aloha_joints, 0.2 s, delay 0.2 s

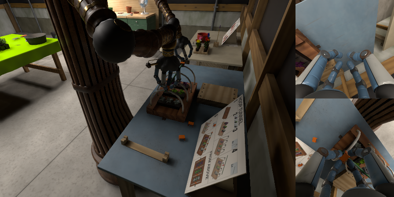R joints 39 67 -117 124 56 -82 2, 440 -59 1026, 0 0 -100, 0 100 0, 26, tips 0 -24 177, 27 0 178, 0 22 176, -26 -1 178. L joints 95 76 -136 131 20 -67 -7, 432 458 999, 35 21 -91, -38 92 6, 26, tips 0 23 179, 23 0 179, 0 -23 179, -23 0 179. Torso joints 599. Base. Camera 679 -824 1510, -35 73 -58, 91 40 -4
[1.659, 1.324, -2.381, 2.286, 0.343, -1.165, -0.122, 0.13, 0.000, 0.023, 0.179, 0.023, 0.000, 0.179, 0.000, -0.023, 0.179, -0.023, 0.000, 0.179, 0.685, 1.173, -2.033, 2.156, 0.983, -1.439, 0.032, 0.13, 0.000, -0.024, 0.177, 0.027, 0.000, 0.178, 0.000, 0.022, 0.176, -0.026, -0.001, 0.178, 0.599, 0.000, 0.000, 0.000]

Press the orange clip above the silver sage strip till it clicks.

[1.659, 1.324, -2.381, 2.286, 0.343, -1.165, -0.122, 0.14, 0.000, 0.023, 0.179, 0.023, 0.000, 0.179, 0.000, -0.023, 0.179, -0.023, 0.000, 0.179, 0.686, 1.185, -2.013, 2.176, 1.003, -1.456, 0.037, 0.09, 0.000, -0.016, 0.179, 0.019, 0.000, 0.179, 0.000, 0.017, 0.179, -0.018, 0.000, 0.179, 0.599, 0.000, 0.000, 0.000]
